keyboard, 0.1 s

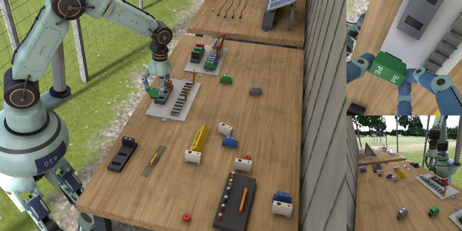R -54 832 1264, -3 100 -1, 95 2 -30, 26, tips 0 -51 146, 5 4 145, -5 4 146. Base. Camera 935, 0 60 80, 100 0 0

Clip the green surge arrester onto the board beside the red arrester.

> d9 f4 w23 z5
